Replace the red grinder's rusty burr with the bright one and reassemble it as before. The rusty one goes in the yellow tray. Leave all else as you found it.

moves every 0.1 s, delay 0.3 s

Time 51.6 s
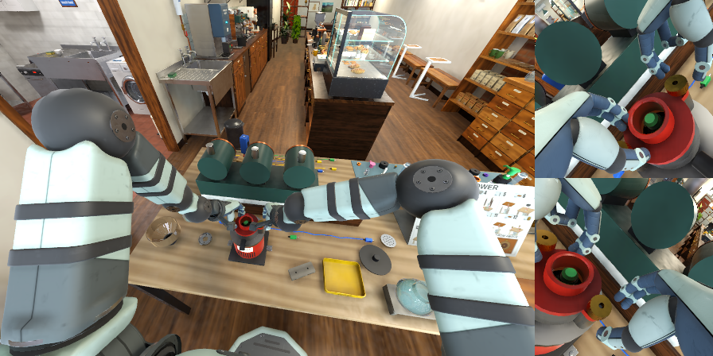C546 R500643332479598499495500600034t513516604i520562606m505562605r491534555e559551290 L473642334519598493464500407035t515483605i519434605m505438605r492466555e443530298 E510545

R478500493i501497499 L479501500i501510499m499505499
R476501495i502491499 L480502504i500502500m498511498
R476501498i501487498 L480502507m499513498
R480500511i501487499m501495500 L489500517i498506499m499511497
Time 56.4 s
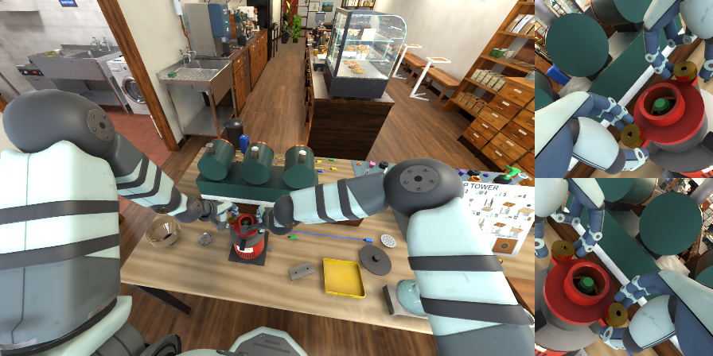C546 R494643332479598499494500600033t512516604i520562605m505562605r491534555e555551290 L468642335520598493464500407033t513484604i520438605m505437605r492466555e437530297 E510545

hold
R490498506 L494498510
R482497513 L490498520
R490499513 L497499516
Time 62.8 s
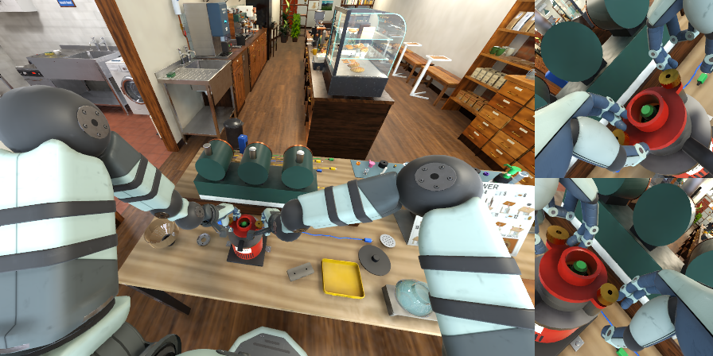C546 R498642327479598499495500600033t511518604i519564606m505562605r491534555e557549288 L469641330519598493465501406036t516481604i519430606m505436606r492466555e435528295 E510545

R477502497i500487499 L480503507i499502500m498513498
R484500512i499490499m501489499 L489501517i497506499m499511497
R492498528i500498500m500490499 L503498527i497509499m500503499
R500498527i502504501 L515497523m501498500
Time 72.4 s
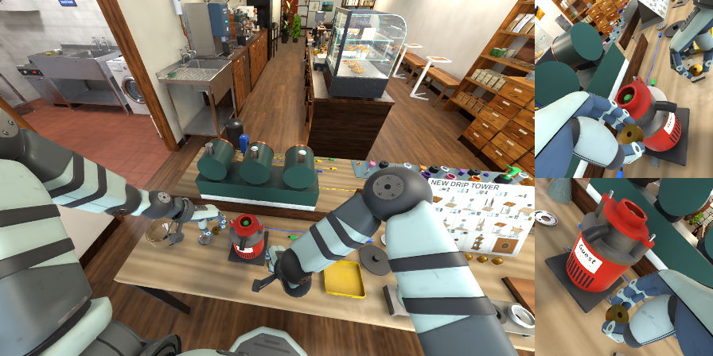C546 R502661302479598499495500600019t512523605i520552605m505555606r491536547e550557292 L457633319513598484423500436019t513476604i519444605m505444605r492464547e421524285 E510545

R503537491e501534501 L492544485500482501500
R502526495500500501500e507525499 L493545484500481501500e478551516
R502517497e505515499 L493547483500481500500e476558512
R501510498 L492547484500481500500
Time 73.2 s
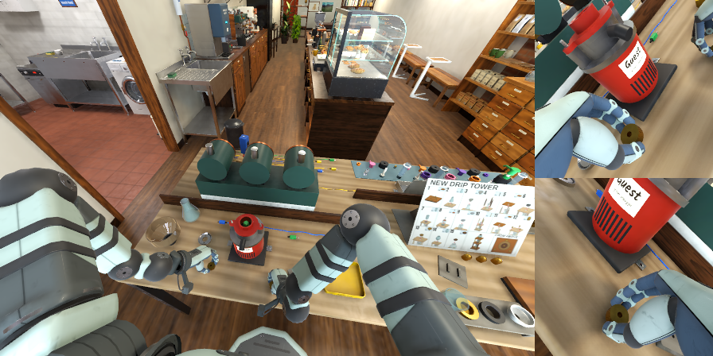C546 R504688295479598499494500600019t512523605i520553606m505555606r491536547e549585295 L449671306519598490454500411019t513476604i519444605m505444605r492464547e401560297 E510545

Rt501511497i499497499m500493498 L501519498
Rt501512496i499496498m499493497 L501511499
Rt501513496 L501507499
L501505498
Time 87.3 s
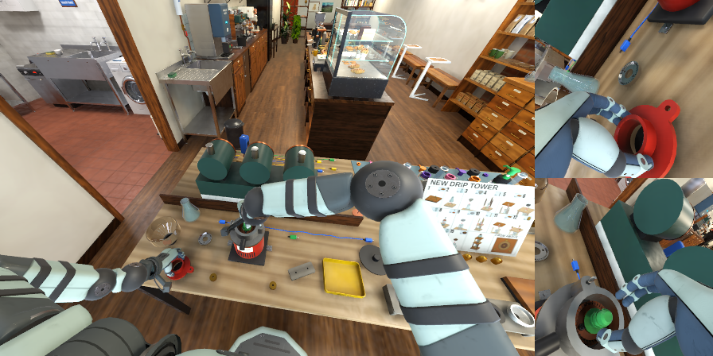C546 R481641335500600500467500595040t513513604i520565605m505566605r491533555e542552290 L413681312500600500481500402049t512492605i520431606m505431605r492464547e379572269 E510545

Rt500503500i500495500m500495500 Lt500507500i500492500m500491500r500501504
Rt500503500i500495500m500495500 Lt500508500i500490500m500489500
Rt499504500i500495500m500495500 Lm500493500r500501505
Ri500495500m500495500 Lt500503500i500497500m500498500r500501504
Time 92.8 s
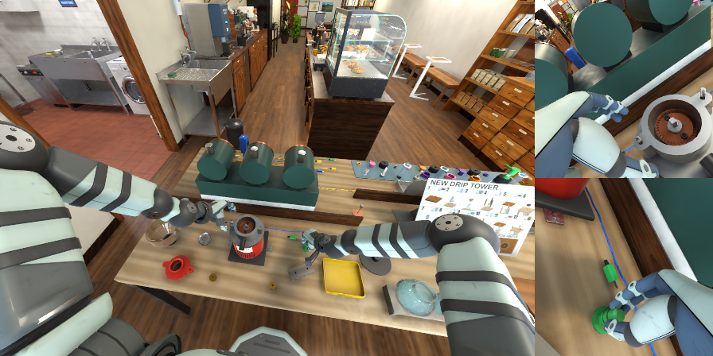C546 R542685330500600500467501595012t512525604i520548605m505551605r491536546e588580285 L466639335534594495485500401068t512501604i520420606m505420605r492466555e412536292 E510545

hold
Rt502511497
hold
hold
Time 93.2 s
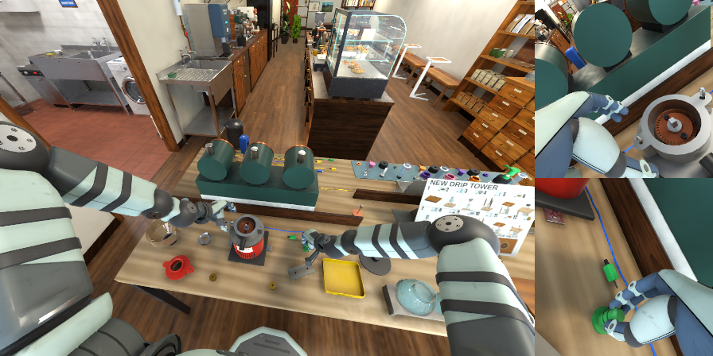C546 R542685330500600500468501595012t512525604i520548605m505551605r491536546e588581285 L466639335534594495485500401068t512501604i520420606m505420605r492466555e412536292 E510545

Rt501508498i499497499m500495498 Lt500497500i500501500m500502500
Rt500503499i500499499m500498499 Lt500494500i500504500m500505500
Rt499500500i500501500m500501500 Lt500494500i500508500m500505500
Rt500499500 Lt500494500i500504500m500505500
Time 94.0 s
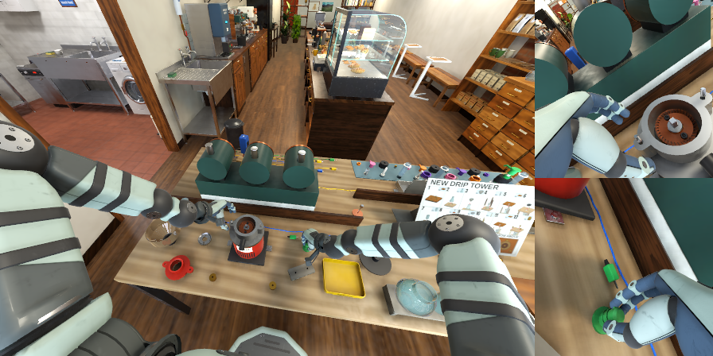C546 R542685330500600499467501595014t512524604i520549605m505552606r491536546e588580285 L466639335534594495485500401056t512495604i520426606m505425605r492466555e412536292 E510545

Rt500490500i500513500m500511500r500498505 Lt500499500i500499500m500501500
Rt501489500i500514500m500512500r500498506 Li500502500m500501500
Rt501489500i500513500m500511500r500498505
Rr500499504
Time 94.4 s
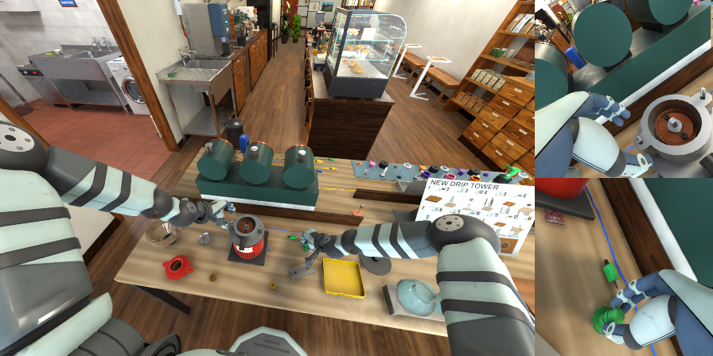C546 R542685330500600499467501595021t512520604i520553605m505555606r491536547e588580285 L466639335534594495485500401050t513490604i520428606m505428605r492466555e412536292 E510545

Rt500497500r500500503
hold
Rt500501500
hold
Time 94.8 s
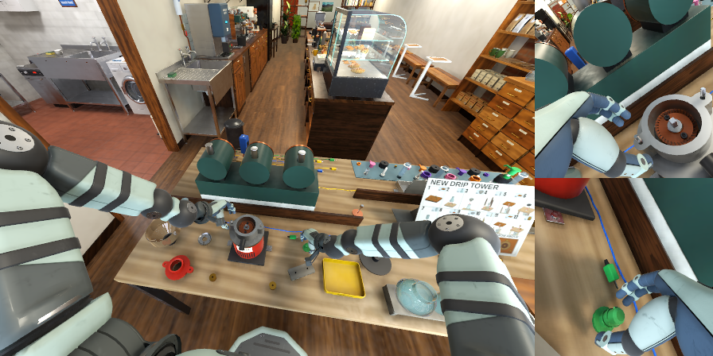C546 R542685330500600499467501595048t513508604i520569605m505569606r492533553e588580285 L466639335534594495485500401049t513491604i520430606m505429605r492466555e412536292 E510545

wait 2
R500498498
R500493498
R501488499
R501485499
R499483499
R494479499500502502500
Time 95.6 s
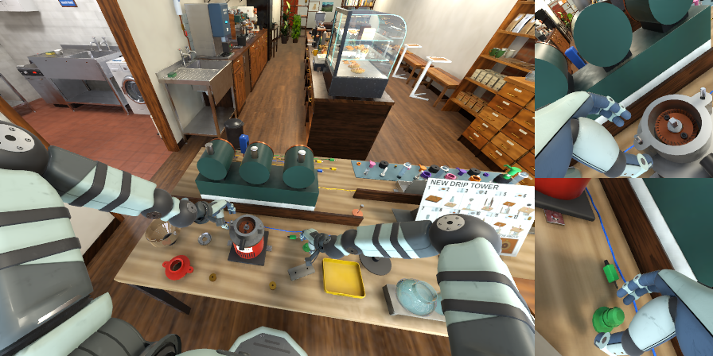C546 R542684330500600499467501595049t513508604i520570605m505570606r491534555e589580284 L466639335534594495485500401049t513491604i520430606m505429605r492466555e412536292 E510545

R486475500500504504500
R476469500500508506500
R467465499499510507500
R461461499499511508500
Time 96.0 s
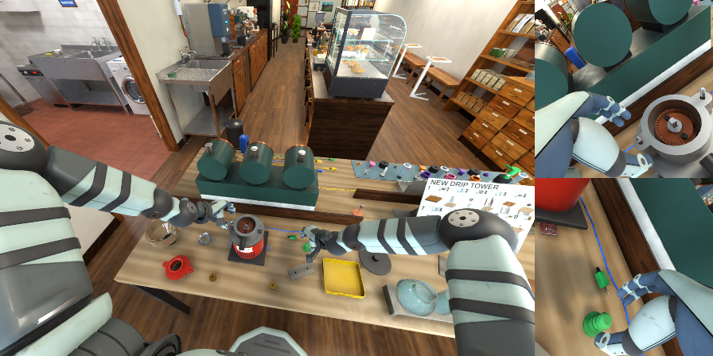C546 R541677330499600500468500595049t513508604i520570605m505570606r491534555e590574284 L466639335534594495485500401049t513491604i520430606m505429605r492466555e412536292 E510545

R460461500499512508500
R460462500499512508500e477485508
R461462499499512509500e477486507
R461461499499512509500e473485507
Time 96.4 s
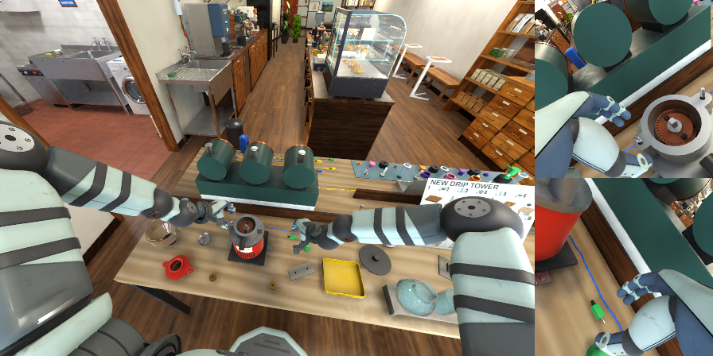C546 R528663331489599500481498598049t513508604i520570605m505570606r491534555e585567286 L466639335534594495485500401049t513491604i520430606m505429605r492466555e412536292 E510545

R461463499499512509500
R463473499499512509500
R467484499499511508500
R475493499500508506500
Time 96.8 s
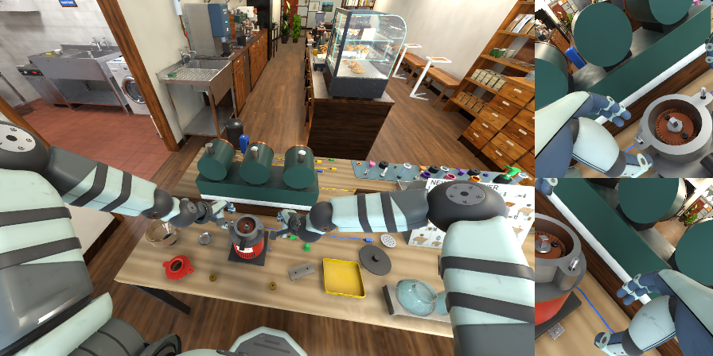C546 R511647331477597502498498600049t513508604i520570605m505570606r491534555e575560289 L466639335534594495485500401049t513491604i520430606m505429605r492466555e412536292 E510545

R484498500500505504500
R493500499
hold
hold
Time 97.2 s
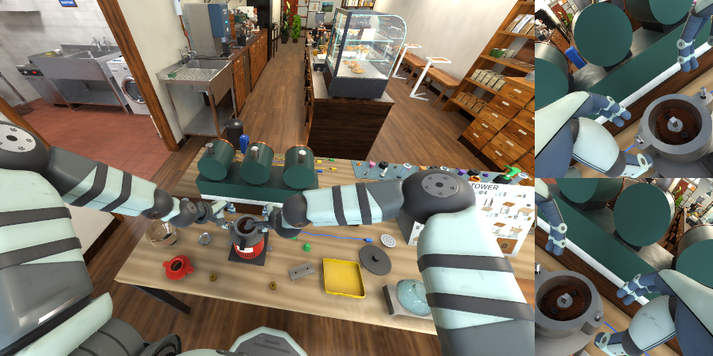C546 R497639332467594505513499599049t513508604i520570605m505570606r491534555e564558291 L467639335534594495485500401049t513491604i520430606m505429605r492466555e413536292 E510545

hold
hold
hold
hold
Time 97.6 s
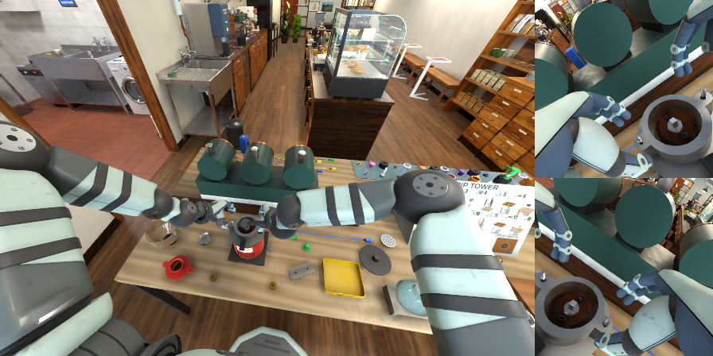C546 R495639332466594505515500599049t513508604i520570605m505570606r491534555e562558292 L467639335534594495485500401049t513491604i520430606m505429605r492466555e413536292 E510545

hold
R502500499
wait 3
R501504498t500504500i500496500m500496499 L501504499t500496500i500503500m500503500
R501510498t500508500i500493500m500493499 L501509500t500493500i500506500m500507500
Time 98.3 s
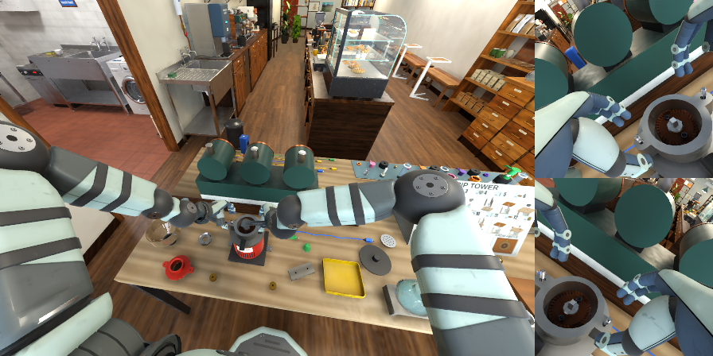C546 R495640332466594505515500599049t513508604i520570605m505570606r491534555e562558292 L467639335534594495485500401049t513491604i520430606m505429605r492466555e413536292 E510545

R501519499t500511500i500490500m500490500 L501518501t500490500i500509500m500510500
R501525499t500512500i500489500m500489500 L500523502t500489500i500511500m500511500
R501522499t500510500i500489500m500489500 L500520500t500490500i500511500m500511500
R500515499t500509500i500492500m500490500 L501513499t500490500i500511500m501511500
R500507498t500505500i500495500m500495500 L501506498t500497500i500506500m501505500
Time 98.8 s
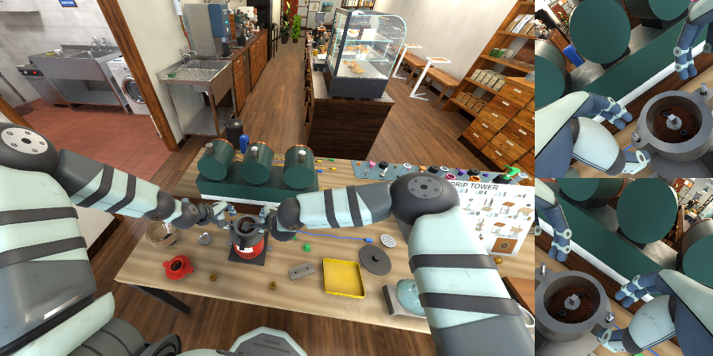C546 R495644332466594505515500599036t513515604i520563605m505564605r491534555e562561293 L467643336534594495485500401038t513485604i520435606m505435605r492466555e413539295 E510545

Rt500499500i500499500m500501500 Lt500502500i500501499m500504500
Rt500507497i499495498m500498498r500500499 Lt501494498i499506498m500502499
Rt501515495i498491497m500494497r500500497 Lt501485495i499509497m499505497r500500498
Rt502520493i498489496m500492496 Li499510497
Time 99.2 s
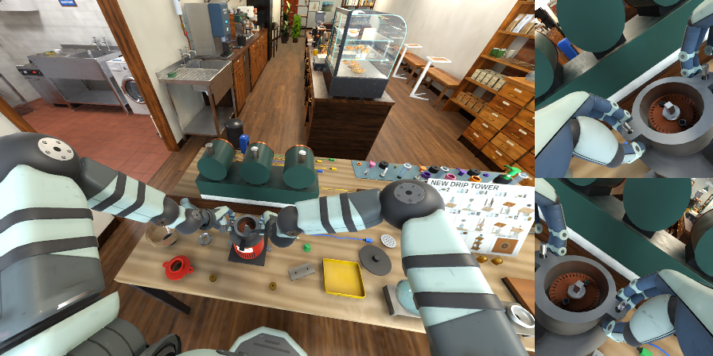C546 R495651332466594506515500599017t513523605i520554606m505552605r491534555e561566293 L467650336534594495485500401017t513476605i520445606m506447605r492466555e413545298 E510545

Rm500493497 Lm500505498r500500497
Ri499488496m500492497r500500498 L501499499i498510497
Rr500500498 Lt501486496m500505498r500500498
Rr500500498 Lt501484495i498512497m500506498r500500498
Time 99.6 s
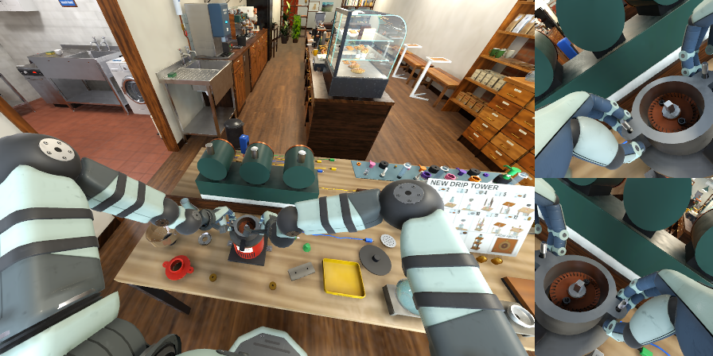C546 R495651332466594505515500599015t513525604i520553605m505551604r491534553e561566293 L467650336534594495485500401015t513475604i521446605m505449604r492466553e413545298 E510545

R501498499r500500498 L501498499t501481494i498512496m500507497r500500498
R501493498 L501493499t501480493i498513496r500500498
R501487498r500501498e503495499 L501487498r500500498
R501479498e504491498 L501479498r500499498
R501474498 L502474498
R501472499r500501499 L501472499
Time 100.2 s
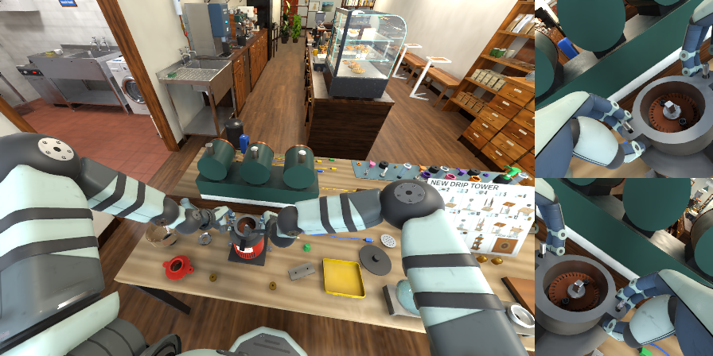C546 R495650332466594505515500599015t513525604i521553605m506551604r492534550e561565293 L467649336534594495485500401015t513475604i521447606m505449604r492466550e413544298 E510545

R500472498 L501472498
R500469497 L501469497r500499499
R500469492 L501468493
R498481475497500500500 L498480475497501500500
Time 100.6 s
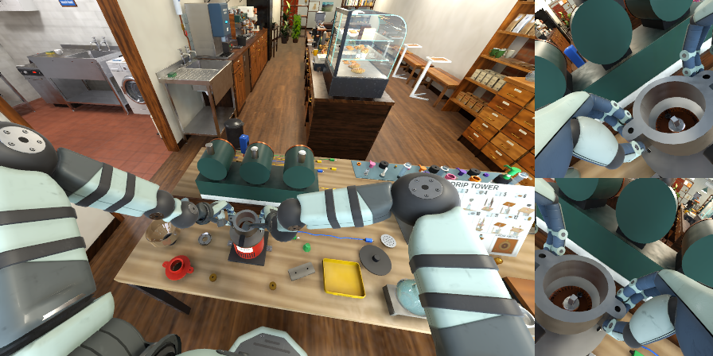C546 R495641332466594506515500599015t513524604i521553605m506551604r491535548e562559292 L467640336534594495485500401015t513475604i521447606m506449604r492465548e413536293 E510545

R495497457493500501500e495495499 L495496457493501501500
R494512451488500501500 L494511451488500502500
R494522453484500502500 L494521455484500502500
R495530459483500503500 L496530460483500502500
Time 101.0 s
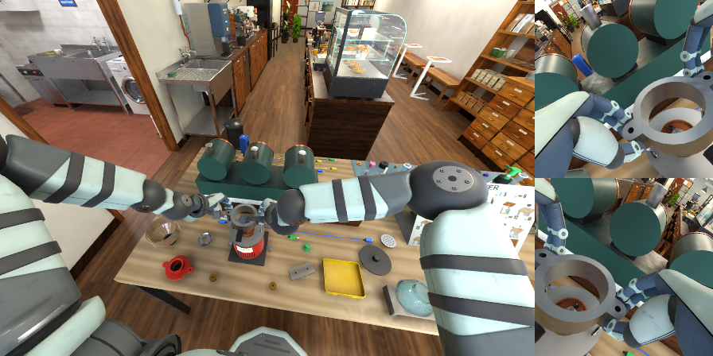C546 R495630328466594504516501599015t513524604i521553605m506551604r491536548e562551289 L466629332534594494485499401015t513475604i521447606m506449604r492464547e412528283 E510545

R497536464485500503500 L497536464485500502500
R497544472496500501500e488531509 L498543472496501501500
R498550480507499499500e475539510 L499550479507501499500
R497550486512499498500 L499551485512501498500
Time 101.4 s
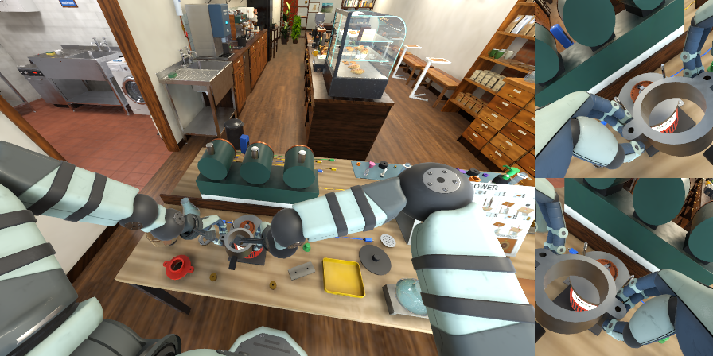C546 R492639309463592486516521597015t513524604i521553605m506551604r491536548e561555292 L463637313531592475486479403015t513475604i521447606m506449604r492464547e412528285 E510545

R496547491513500499500 L499548489513501497500
R498544493513500499500 L500545491512501498500e475580500
R499541494512500499500e480545497 L500542492512500498500e493573505
R500538495511500499500e490548495 L502538494511500499500e507562510
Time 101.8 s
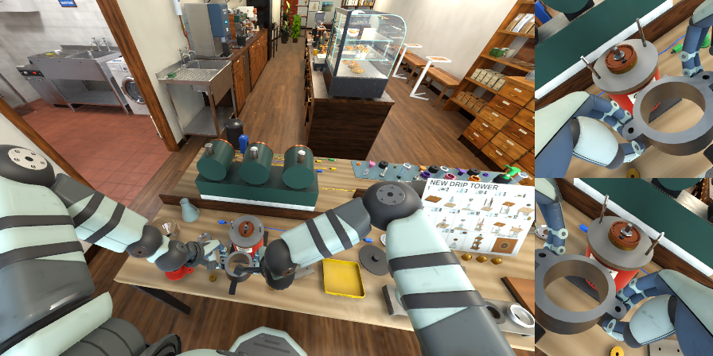C546 R490659300464592488515518597015t513524604i520553605m506551604r491536548e552569294 L462657304531592478485482403015t513475604i521447606m505449604r492464547e403551294 E510545

R501532498e497536495 L502532496e512546506
R501524499e502521496 L502524498503501499500
R500516500e504512498 L502516500
R500510499e505508499 L501510499
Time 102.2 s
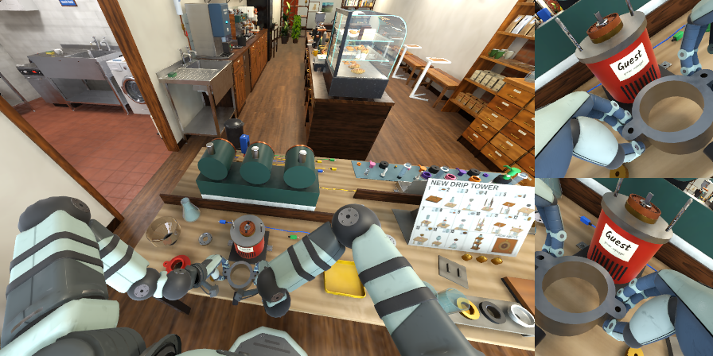C546 R491676298466594504515502599015t513524604i520553605m506551604r491536548e545587294 L462675302533594493485498401015t513475604i521447606m505449604r492464547e398581296 E510545

R500507499 L502507499
R501505499 L502505499
R500503499 Li497513495m499506498
hold
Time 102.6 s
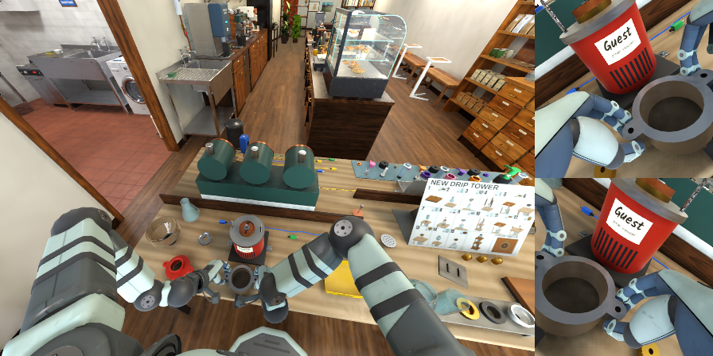C546 R490684298466594505515500599015t513524604i520553605m506551604r491536548e545594293 L461683302534594495485500401015t513475604i521447606m506449604r492464547e400589297 E510545

hold
L501500499
Rt503519493m499492496r500501499
hold
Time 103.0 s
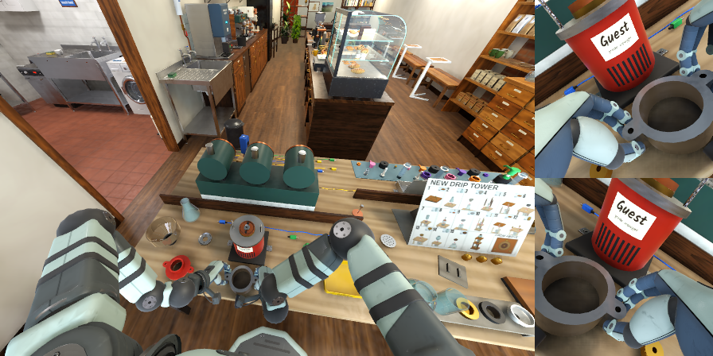C546 R490686298466594506516500599015t513524604i520552605m506551604r491536548e545595293 L461685302534594495485500401015t513475604i520447606m505449604r492464547e401591298 E510545

hold
Rt502513496i499493498m500495498 Lt501487496i499509497m500504499
Rt500503500i500498500m500499500 Lt500497500i500502500m500501500
Rt500499500i500501500m500501500 Lt500501500i500499500m500499500
hold
Ri500501500m500501500 Lt500500499i500499500m500498500
Rt500499500i500501500m500502500 Lt500501500i500499500m500498500
Rt500497500i500504500m500504500 Lt500503500i500496500m500496500
Rt500492500i500509499m500509500r500498503 Lt500507500i500492499m500492500r500501503
Rt500490500i499511499m500512500r500497505 Lt500509500i500490499m500489500r500502505
Rt500491500i499510500m500511501r500498506 Lt500509500i500491500m501488501r500502505
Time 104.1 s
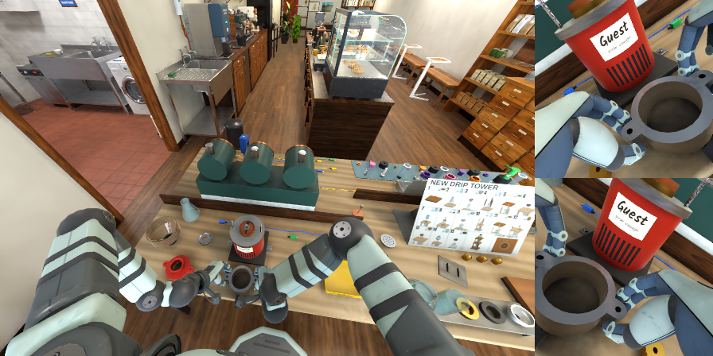C546 R490686298466594505515500599019t512522604i521555605m505553604r491537547e545595293 L462685302534594495485500401019t512478604i520445606m504448605r492464547e401591298 E510545

Rr500499505 Lr500501505
Rt500498500r500500504
hold
Lr500500501
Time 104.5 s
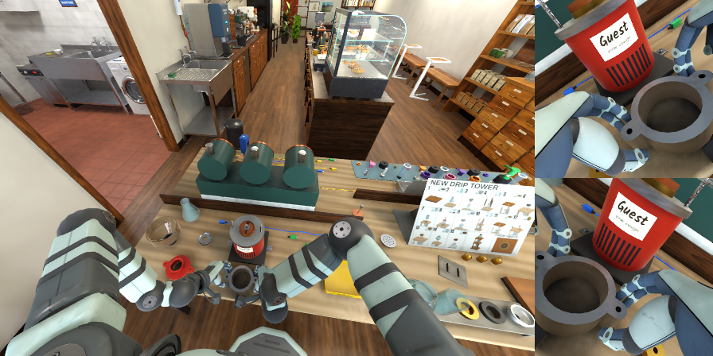C546 R490686298466594505515500599039t512513604i520565605m505564605r491534551e545595293 L462685302534594495485500401038t512486604i520435605m505437605r492466552e401591298 E510545

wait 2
R501498498 L501497499
R501493498 L501493499
R501487499 L501487498
R501482500 L501483498
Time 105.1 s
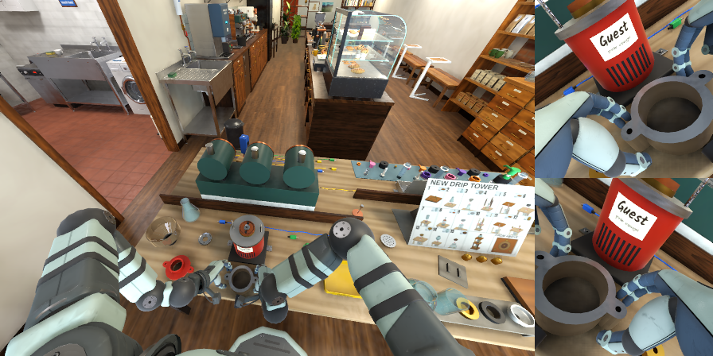C546 R490686298466594505515500599044t512511604i520568605m505567605r491534555e545595293 L462685302534594495485500401044t512489604i520433606m505432606r492467555e401591298 E510545

R502480499 L501480499
R506478500501498500500 L500478500500503501500
R512477501501495499500 L500476503500507501500
R523477504500490497500 L500472506501512501500
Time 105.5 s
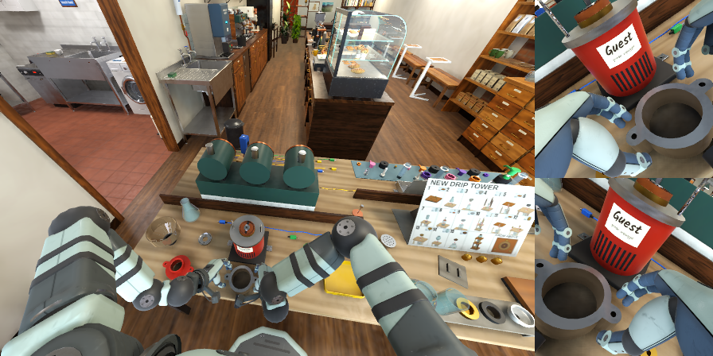C546 R490682298466594505515500599044t512511604i520568605m505567605r491534555e547594293 L462681302534594495485500401044t512489604i520433606m505432606r492467555e400587297 E510545

R533476506500485496500 L500468507501516502500
R540474507500482496500e552443496 L500465508501519502500
R541473507500481496500 L499464509501519502500
R540473507501481496500 L499464509501519502500
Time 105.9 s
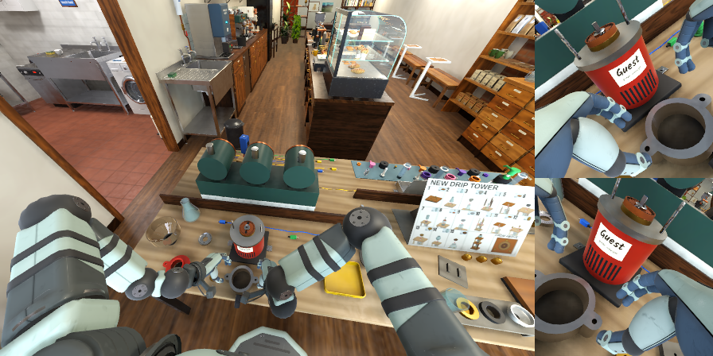C546 R495673299468595503508499600044t512511604i520568605m505567605r491534555e553585295 L462671304533594492476501403044t512489604i520433606m505432606r492467555e398574296 E510545

R539472507501482496500 L498465509501519502500
R539472508501484496500 L498465510502519502500
R541472508501487496500 L498465509502519502500
R544471508501493496500 L498466509501519502500
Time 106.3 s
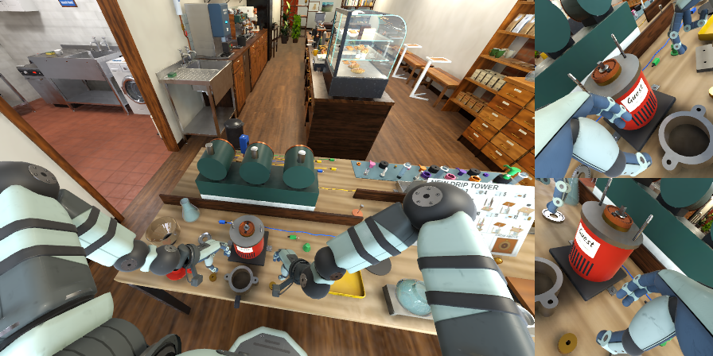C546 R511662302474596496483499598044t512511604i520568605m505567605r491534555e574563290 L460657307527595486450501413044t512489604i520433606m505432606r492467555e401551293 E510545

R545471507502498495500 L499470509501519502500
R545471508502500495500 L499477509501520502500
R545471508502501495500e525479460 L499482509502520502500
R544471509501502495500e522482460 L498487510502519501500
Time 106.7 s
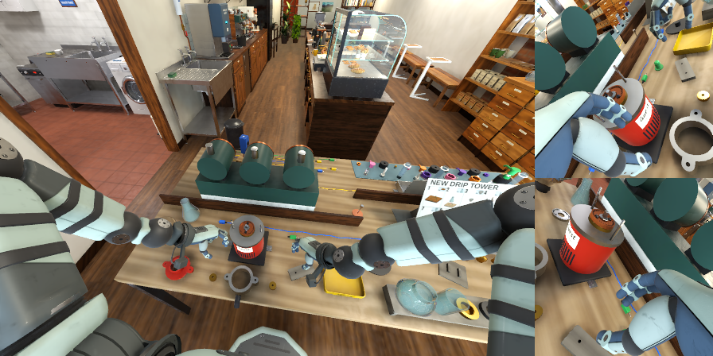C546 R528651305480598493466500594044t512511604i520568605m505567605r491534555e592550276 L459643311520596481428501430044t512489604i520433606m505432606r492467555e408534287 E510545

R544472508501504495500 L497487513503518501500
R541473507501510495500 L495482521505513502500
R539474506501516495500 L493477528507507503500
R538474506500519495500 L492476530508500504500
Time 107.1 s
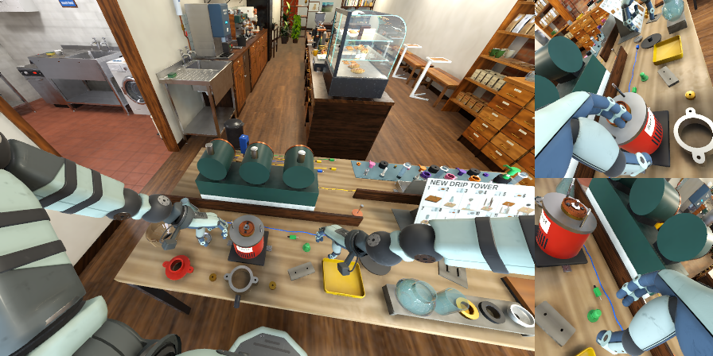C546 R547639309486599496466499594044t512511604i520568605m505567605r491534555e603540259 L458635315511597479412500453044t512489604i520433606m505432606r492467555e413528286 E510545

R537474507500519496500 L492479526507494503500
R537475507501518496500 L495485517504487502500
R536476506501518495500 L497491510502482502500
R533478505501516496500 L498493507502481502500
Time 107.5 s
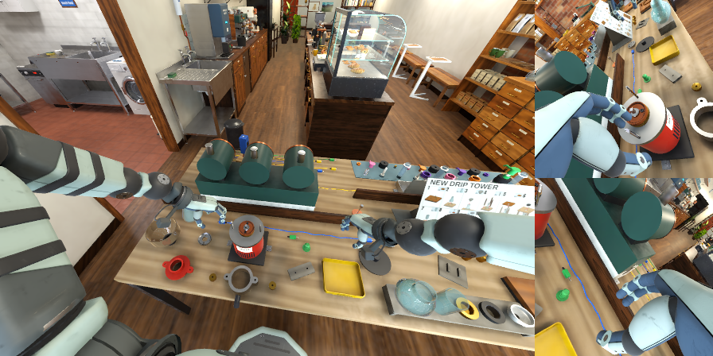C546 R564628312492600498485500599044t512511604i520568605m505567605r491534555e605533247 L455627326505599487407500464044t512489604i520433606m505432606r492467555e416525284 E510545

R527482504500513497500 L498493506502481502500
R518487503500509498500 L498494506502480502500
R510492502500505498500 L498493507502480502500
R504496500 L497494507501481502500
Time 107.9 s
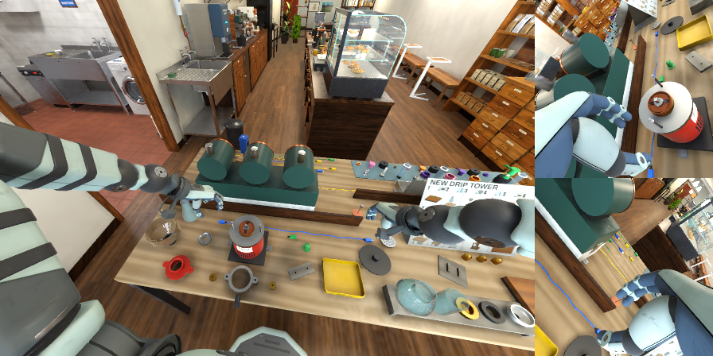C546 R579618315497600501510500599044t512511604i520568605m505567605r491534555e602527240 L454622332504600492417499444044t512489604i520433606m505432606r492467555e417521280 E510545

R501499499 L497493507501481502500
L498493506502481502500
L498493506502481502500
L498493506502481501500
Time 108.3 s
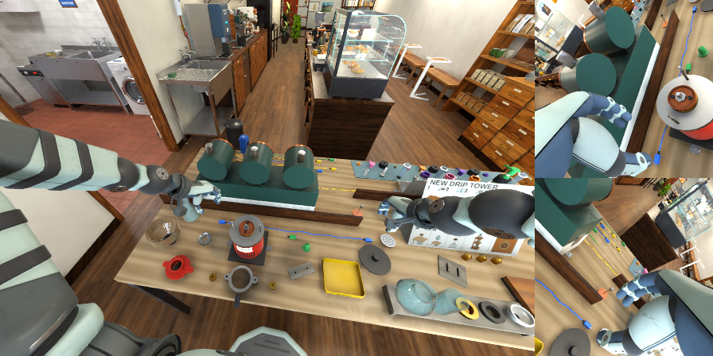C546 R584615316500600501519500598044t512511604i520568605m505567605r491534555e601525238 L453619336503600495436499423044t512489604i520433606m505432606r492467555e421517277 E510545

L498493507502481501500
L498494506502483502500
L499495505501486502500
L499497503500490501500
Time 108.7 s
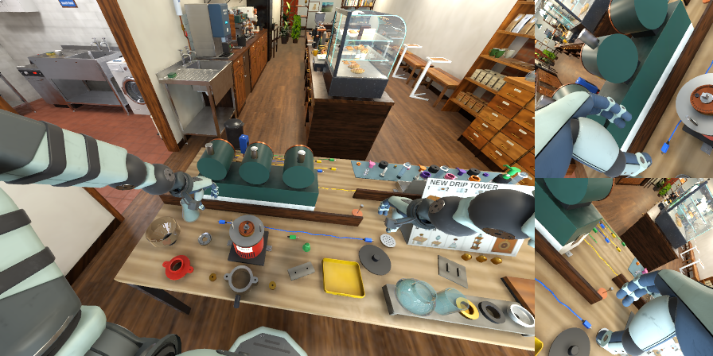C546 R584615316500600501519500598044t512511604i520568605m505567605r491534555e600525238 L452617339502600498459499409044t512489604i520433606m505432606r492467555e427514275 E510545

R500499499500501500500 L499498501500494500500
hold
L499499499
hold
